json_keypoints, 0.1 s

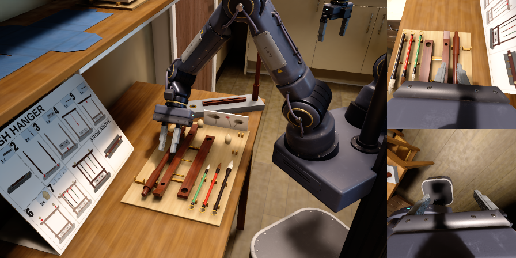R 369 -248 1039, 0 0 -100, 0 -100 0, 110. L 244 546 884, -43 48 -76, 77 64 -3, 26. Base. Camera -481 884 1498, 71 -42 -57, -51 -86 -1
{"right": {"points": [369.3, -248.6, 1159.2, 369.1, -183.5, 1039.2, 369.1, -313.5, 1039.2]}, "left": {"points": [295.9, 488.2, 975.9, 261.9, 560.6, 883.6, 226.7, 531.4, 884.9]}, "base": [0.0, 0.0, 0.000]}

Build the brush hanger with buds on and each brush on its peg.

{"right": {"points": [369.1, -248.4, 1159.2, 369.0, -183.4, 1039.3, 369.0, -313.4, 1039.2]}, "left": {"points": [290.0, 514.9, 956.2, 248.4, 595.9, 874.8, 214.2, 565.6, 875.0]}}
